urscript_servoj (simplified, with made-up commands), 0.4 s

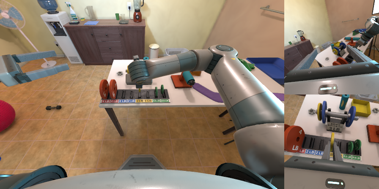R joints 89 15 -92 122 -126 98 105, 576 13 133, 57 0 -82, 0 -100 0, 10. L joints -1 59 35 131 -78 56 -16, 511 358 349, 72 -67 -16, -69 -72 -6, 128. Torso joints 654. Base. Camera 132 2 568, 64 -1 -77, -1 -100 0
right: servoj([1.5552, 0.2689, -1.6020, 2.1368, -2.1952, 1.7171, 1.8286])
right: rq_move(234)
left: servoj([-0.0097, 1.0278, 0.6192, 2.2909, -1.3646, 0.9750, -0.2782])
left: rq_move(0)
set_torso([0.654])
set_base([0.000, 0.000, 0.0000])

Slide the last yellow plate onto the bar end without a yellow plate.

right: servoj([1.5871, 0.2966, -1.5731, 2.1473, -2.1583, 1.7210, 1.8039])
right: rq_move(254)
left: servoj([-0.0098, 1.0283, 0.6205, 2.2919, -1.3646, 0.9753, -0.2769])
set_base([0.000, 0.000, 0.0001])
